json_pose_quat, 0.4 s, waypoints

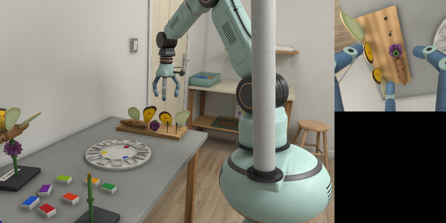R 448 -210 1001, -1 0 -100, 57 82 -1, 86, tips 0 -56 147, 42 24 147, -42 24 147. Base. Camera -196 882 1299, 48 -83 -29, -86 -51 4
{"arm": {"position": [0.448, -0.210, 1.001], "rotation": [0.004, -0.299, -0.954, 0.002], "gripper": 0.086, "thumb": [0.000, -0.056, 0.147], "index": [0.042, 0.024, 0.147], "middle": [-0.042, 0.024, 0.147]}, "base": [0.000, 0.000, 0.000]}

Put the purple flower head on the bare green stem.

{"arm": {"position": [0.489, -0.194, 0.929], "rotation": [-0.001, -0.409, -0.912, -0.001], "gripper": 0.051, "thumb": [0.000, -0.037, 0.145], "index": [0.020, 0.012, 0.142], "middle": [-0.020, 0.012, 0.142]}}
